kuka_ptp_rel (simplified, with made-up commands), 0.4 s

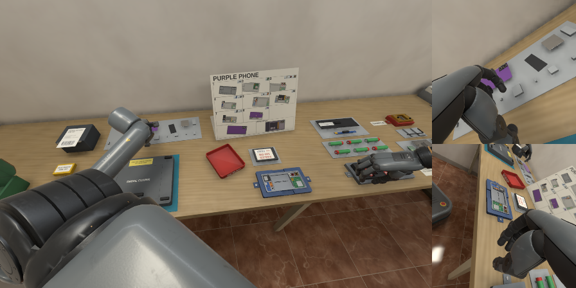R joints 62 39 -43 51 101 -91 -86, 650 -221 100, 0 -1 -100, -24 97 -1, 21, tips 17 28 124, 25 66 125, 6 66 125, -14 66 121. L joints -33 37 25 122 20 -73 48, 340 586 68, 0 -1 -100, -61 -79 0, 39, tips 17 -8 116, 27 -84 117, 6 -44 75, -13 -40 67. Torso joints 655. Base. Head 36 49. Camera 113 46 606, 53 38 -76, 59 -81 0

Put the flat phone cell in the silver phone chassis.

R: PTP_REL {A1 0.02, A2 0.07, A3 0.04, A4 0.07, A5 0.04, A6 -0.07, A7 0.05}
L: PTP_REL {A1 0.65, A2 3.65, A3 6.11, A4 -14.03, A5 8.90, A6 8.78, A7 -9.29}
SET_torso({t1 -0.9})
